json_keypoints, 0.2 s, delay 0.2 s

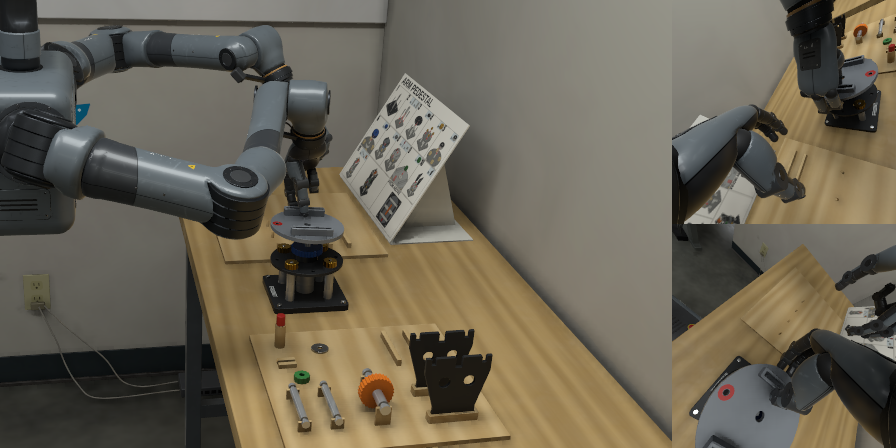R 538 40 1016, 10 -34 -94, 0 94 -34, 29, tips 17 23 123, 26 69 124, 6 68 125, -14 43 56. L 557 206 1073, -1 0 -100, -78 63 1, 75, tips 17 -1 123, 28 -92 125, 6 -92 124, -13 -40 67. Base. Camera 171 -1664 1723, 23 89 -39, 97 -22 6
{"right": {"points": [525.5, 80.1, 1128.6, 537.8, 16.7, 1024.5, 537.7, 62.6, 1008.0], "thumb": [17.2, 23.3, 123.4], "index": [25.5, 68.8, 124.5], "middle": [5.6, 68.3, 124.7], "ring": [-13.5, 42.5, 56.2]}, "left": {"points": [558.1, 205.6, 1193.5, 520.4, 235.8, 1073.8, 594.3, 175.9, 1073.2], "thumb": [16.5, -0.8, 123.3], "index": [27.7, -92.4, 124.7], "middle": [5.6, -92.3, 124.4], "ring": [-13.1, -40.2, 66.6]}, "base": [0.0, 0.0, 0.000]}

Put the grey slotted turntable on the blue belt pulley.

{"right": {"points": [520.1, 80.2, 1122.7, 537.7, 23.0, 1017.4, 537.1, 54.7, 1005.5], "thumb": [17.8, 37.4, 119.5], "index": [24.6, 60.7, 122.4], "middle": [5.6, 61.2, 122.4], "ring": [-13.4, 42.6, 56.2]}, "left": {"points": [557.9, 205.7, 1193.9, 520.0, 236.1, 1074.2, 594.4, 175.8, 1073.6], "thumb": [16.6, -0.8, 123.3], "index": [27.4, -92.6, 124.7], "middle": [5.6, -92.5, 124.4], "ring": [-13.2, -40.2, 66.7]}}
